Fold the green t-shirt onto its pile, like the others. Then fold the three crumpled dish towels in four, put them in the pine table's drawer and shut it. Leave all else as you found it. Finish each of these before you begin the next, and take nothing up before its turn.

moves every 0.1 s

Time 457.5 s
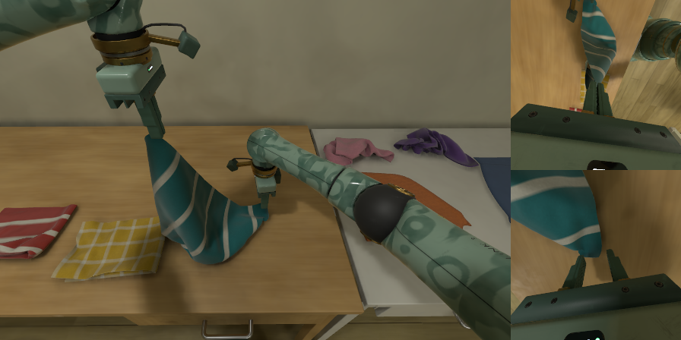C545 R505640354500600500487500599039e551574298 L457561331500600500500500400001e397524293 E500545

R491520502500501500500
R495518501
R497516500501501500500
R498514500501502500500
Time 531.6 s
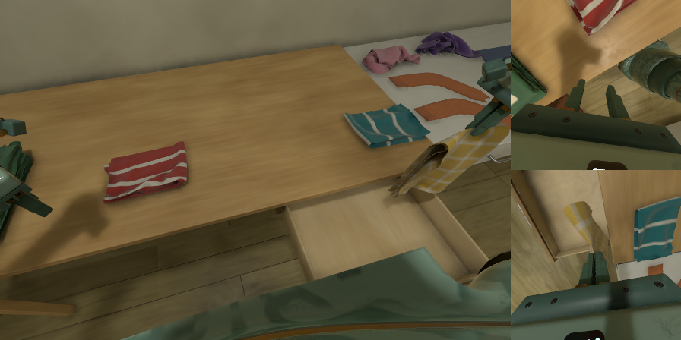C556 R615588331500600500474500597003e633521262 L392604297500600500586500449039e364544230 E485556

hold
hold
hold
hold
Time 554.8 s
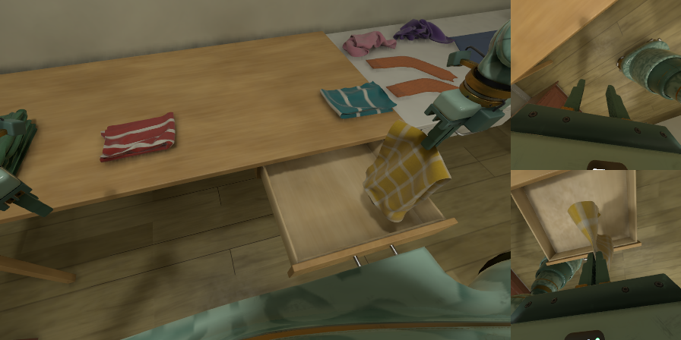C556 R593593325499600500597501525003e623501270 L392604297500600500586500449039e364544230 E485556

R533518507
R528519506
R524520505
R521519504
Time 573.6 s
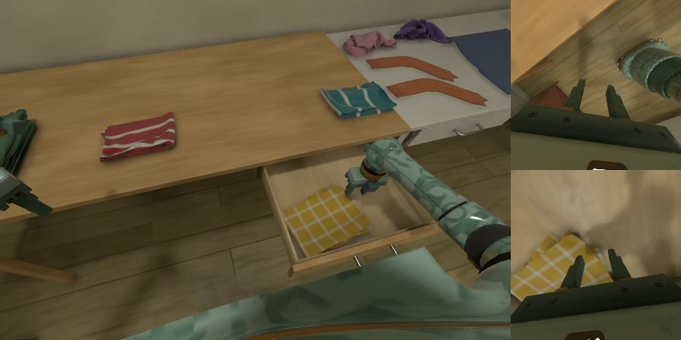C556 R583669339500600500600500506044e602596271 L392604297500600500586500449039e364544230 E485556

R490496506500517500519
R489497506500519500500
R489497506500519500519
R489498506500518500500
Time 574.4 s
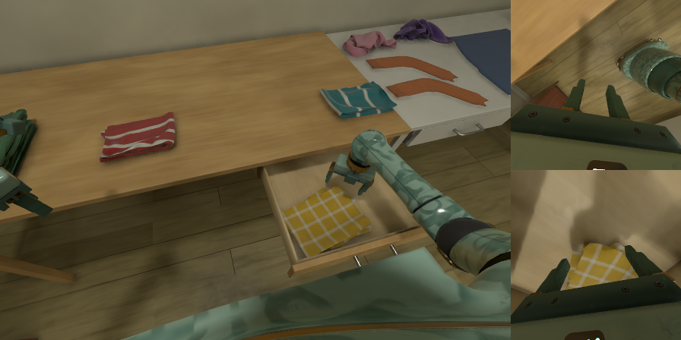C556 R574668344500600500590500456101e594600275 L392604297500600500586500449039e364544230 E485556

R497500501
hold
hold
R501508497500496500497
R501516495500493500495
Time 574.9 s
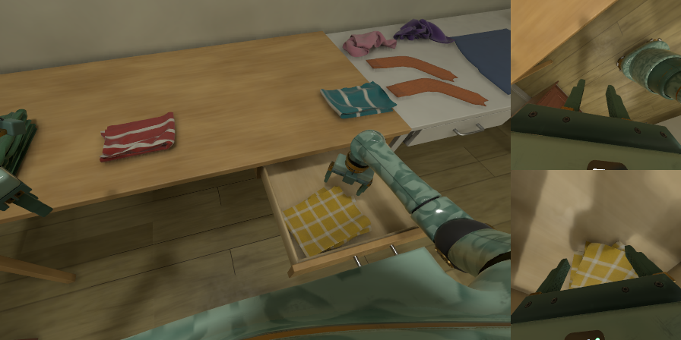C556 R574669344500600500589500455098e593600275 L392604297500600500586500449039e364544230 E485556

R500518495500493500500
R500515497500495500500
R500512498
R500511499
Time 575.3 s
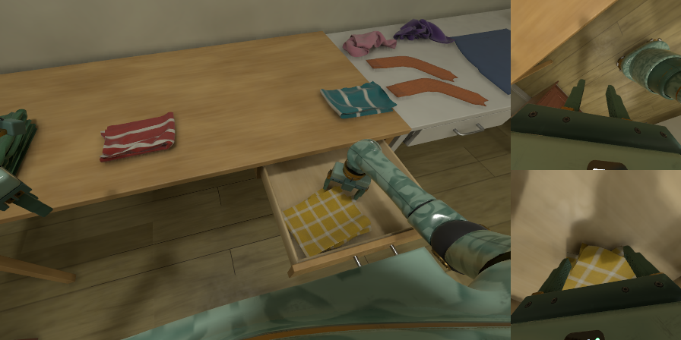C556 R574676342500600500592500461096e592601275 L392604297500600500586500449039e364544230 E485556

R500509500
R500507500
R500504499
hold
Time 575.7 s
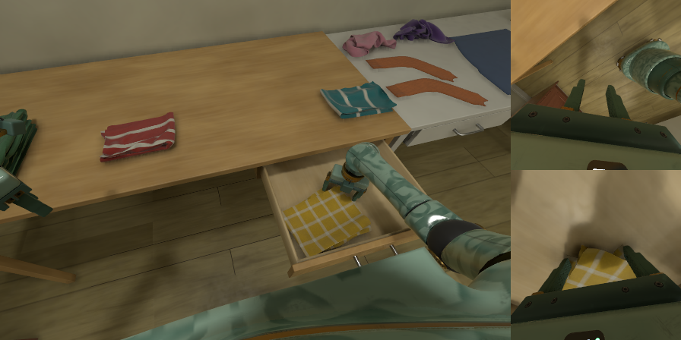C556 R574678343500600501592500461096e591601275 L392604297500600500586500449039e364544230 E485556

hold
R502503500499502500496
R503503501499505500492
R504503501500507499500
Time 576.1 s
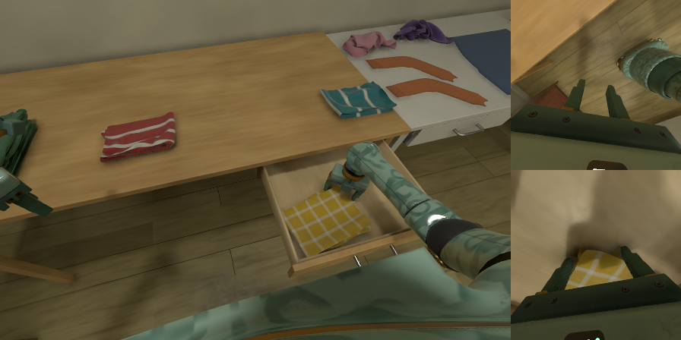C556 R574678343499600500590501457088e590601276 L392604297500600500586500449039e364544230 E485556

R504503501500508499497
R505503500500508499500
R505503501500508500497
R505503501500509500500
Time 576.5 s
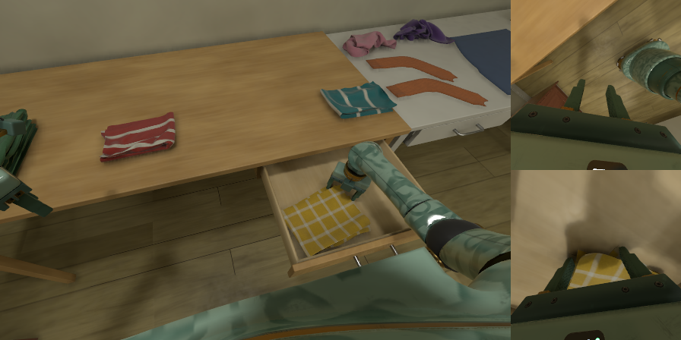C556 R576678344499600501585501447082e590601276 L392604297500600500586500449039e364544230 E485556

R505503501499509499497
R505503501499509499500
R505503501500509500497
R505503501500510499500
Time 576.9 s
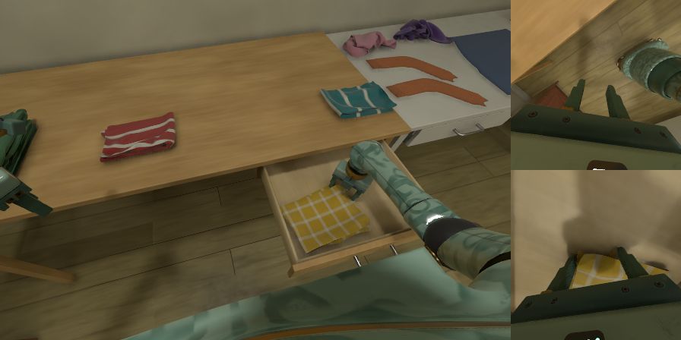C556 R578678345499600500578501437076e590601276 L392604297500600500586500449039e364544230 E485556

R505503501500509499500
R503503500500506500500
hold
hold
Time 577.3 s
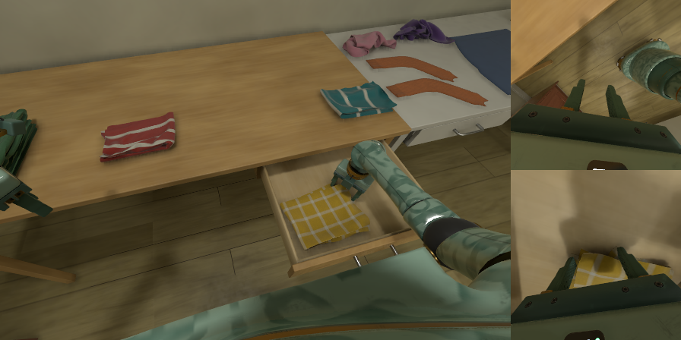C556 R578678345499600500573501432076e589602276 L392604297500600500586500449039e364544230 E485556

R501500499504500504500
R501498499509500509496
R501497497510497510500
R501498496507493508490
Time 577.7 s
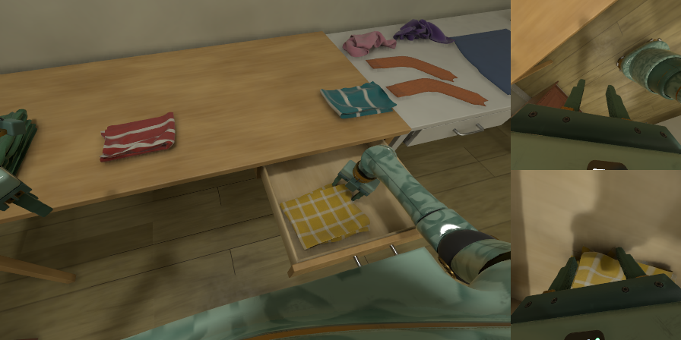C556 R578677344489599510574515435064e594602271 L392604297500600500586500449039e364544230 E485556

R501500495504490505500
R501502495501489502500
R501504495498491497500
R501506497495495493500
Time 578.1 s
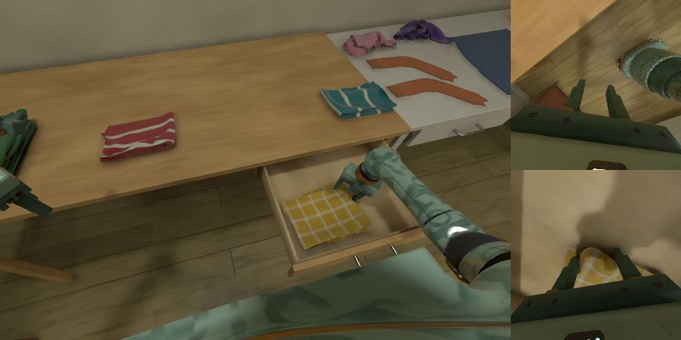C556 R578677343488599508582514445064e596601269 L392604297500600500586500449039e364544230 E485556

R500507498495497492497
R501506498495497494500
R501505497497495497497
R502504496499492499500
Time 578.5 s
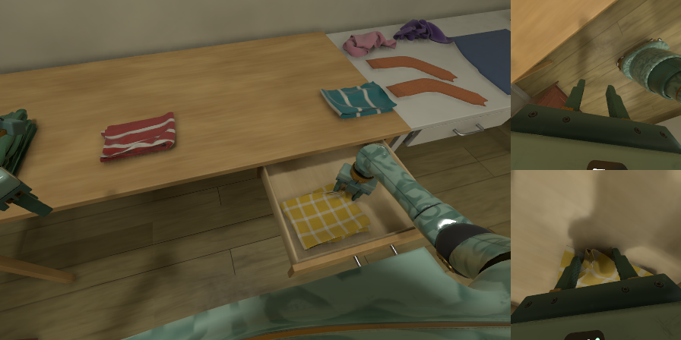C556 R579678342496600502586505450057e593601273 L392604297500600500586500449039e364544230 E485556

R502503496501490500497
R503503496501490501500
R503503496500490501500
R502503496500489501497
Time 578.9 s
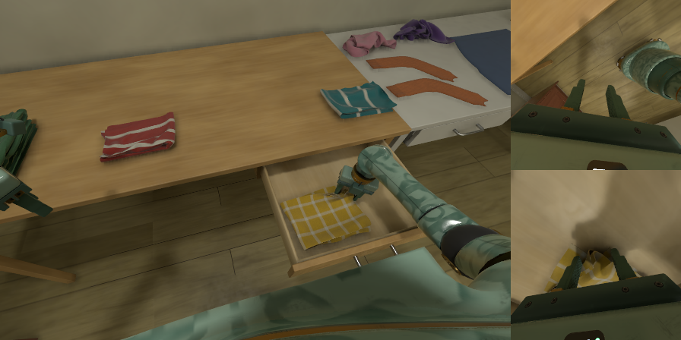C556 R579678341496600502593505463051e595600272 L392604297500600500586500449039e364544230 E485556

R502503496500489501500
R502503496500489501497
R503503496500488501500
R503503496500487500500
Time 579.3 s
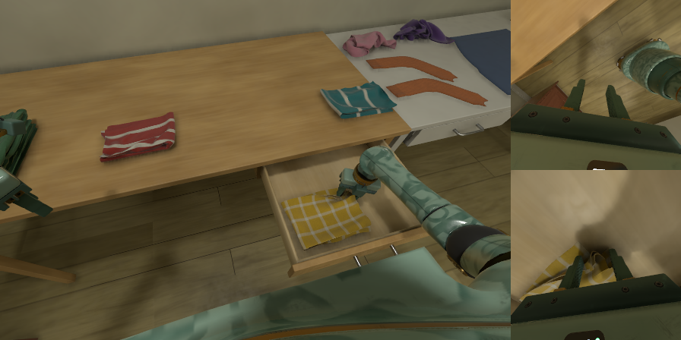C556 R580678340495600501598505479048e597599272 L392604297500600500586500449039e364544230 E485556

R502503496500487500500
R502503496500488501500
hold
R501503498500497500500
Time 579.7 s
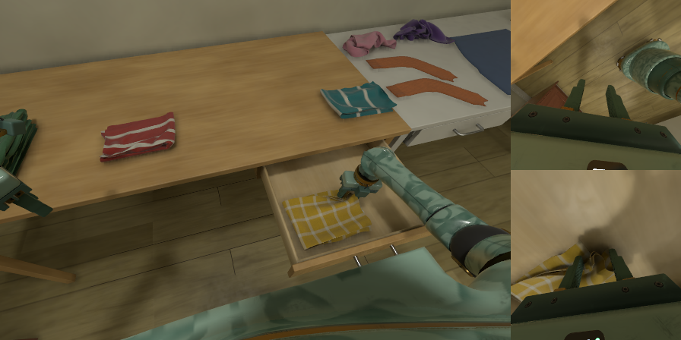C556 R580678339494600501600506492048e598599272 L392604297500600500586500449039e364544230 E485556

R501503498500499500500
hold
hold
R502499499
R502493499
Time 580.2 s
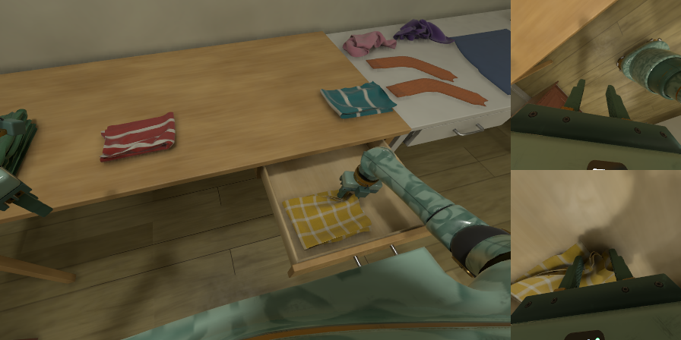C556 R580678339495600501600505492048e598599271 L392604297500600500586500449039e364544230 E485556

R502486500
R501481500
R500479500
R500477500500500500504
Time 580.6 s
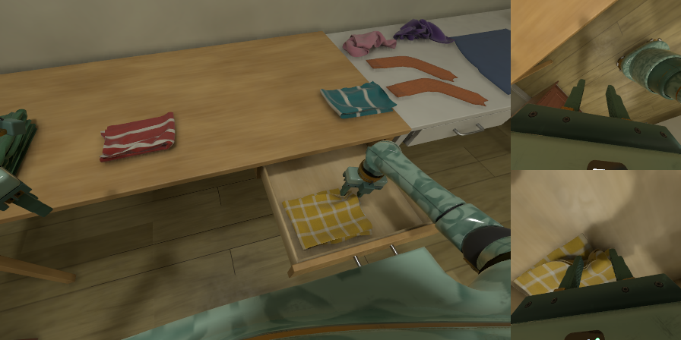C556 R581671339494600501600506493048e602597270 L392604297500600500586500449039e364544230 E485556

R499475501500499500500
R498473501500498500508
R495471501499495499500e506493503
R492468502499492498510
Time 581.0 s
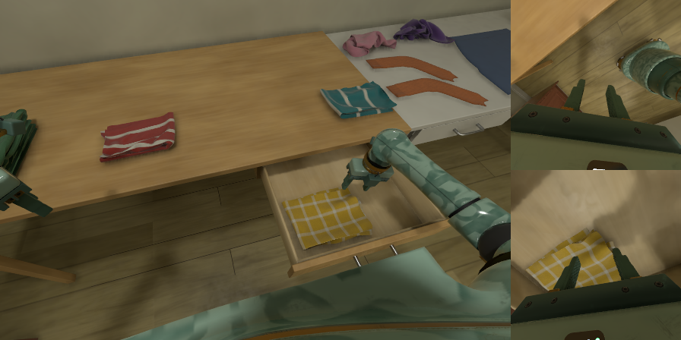C556 R580659339495600501600505496060e606593270 L392604297500600500586500449039e364544230 E485556

R489465504500490497500
R488462505500489496500
R491471503499492497500
R496486501499496499500
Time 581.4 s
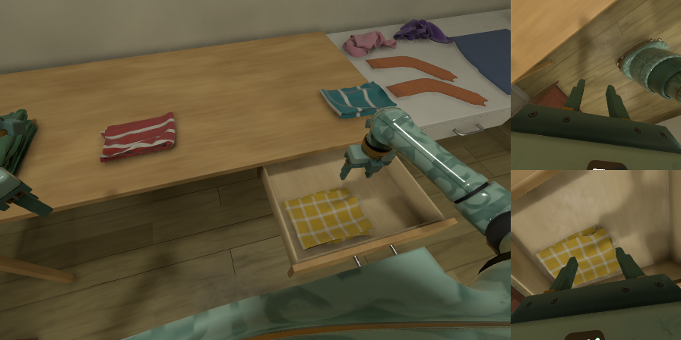C556 R576645340500600501599500510070e608589275 L392604297500600500586500449039e364544230 E485556

hold
hold
R501502500500501500500
R503508500500507501500
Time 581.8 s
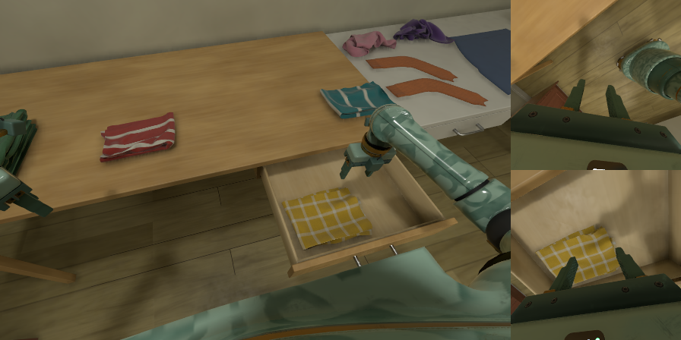C556 R575645340500600500599500511070e608589276 L392604297500600500586500449039e364544230 E485556

R507516499500514501497
R509520498500517501500
R508520498501517501500
R508520498501517501500e494509492
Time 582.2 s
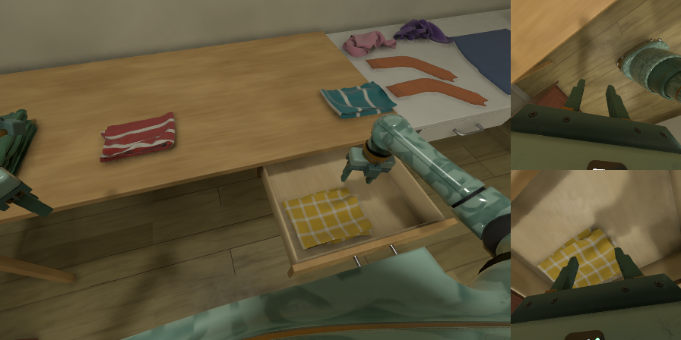C556 R578651340499600500600501491067e607591273 L392604297500600500586500449039e364544230 E485556

R509521498501517501496e493510492
R508522499501517501500
R508522499501516501500
R507522499501514501500
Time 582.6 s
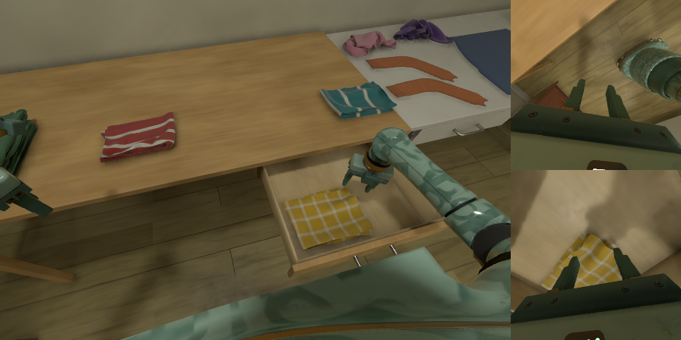C556 R581661340497600501594503467063e604595270 L392604297500600500586500449039e364544230 E485556

R506521499501512500500
R504519499500508500500
R502517499500504500500
R500516500
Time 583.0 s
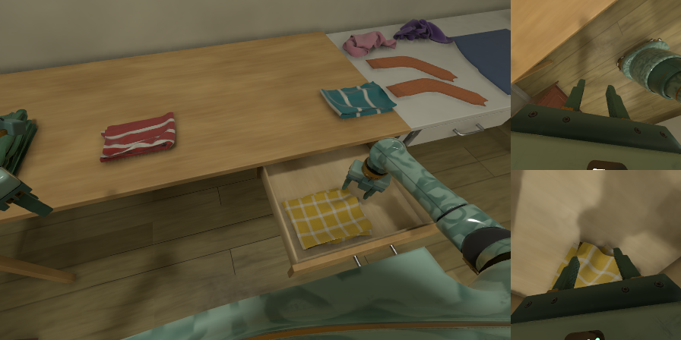C556 R584671339496600501588504452063e601597270 L392604297500600500586500449039e364544230 E485556

R501515500501500500500
R500513500
R500512499
R500510499
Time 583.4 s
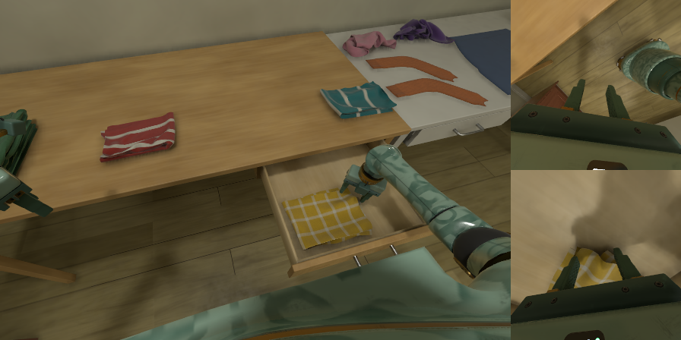C556 R584677340496600502588504452063e598599270 L392604297500600500586500449039e364544230 E485556

R500508499501500501497
R500504500500500501509
R500503499500500500500
hold
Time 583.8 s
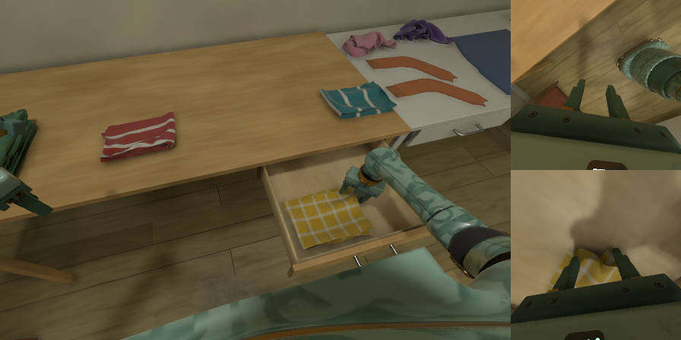C556 R584678340496600502588505452062e598599271 L392604297500600500586500449039e364544230 E485556

hold
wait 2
R501503498500499501496
R502503498500498501490
R502503497500498501500
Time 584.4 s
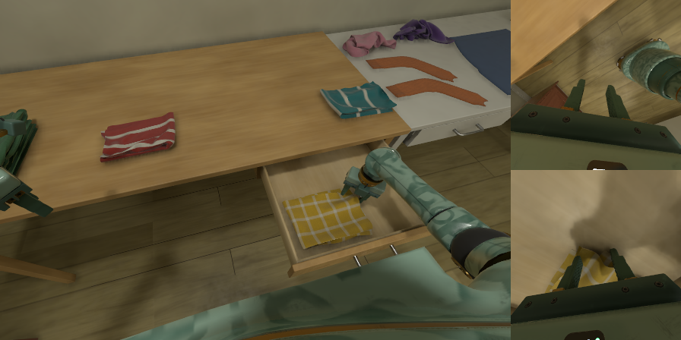C556 R584678340495600502588505453052e598599271 L392604297500600500586500449039e364544230 E485556

R503503497501498501495
R504503497501497501500
R504503497500497500496
R504503497500497500500
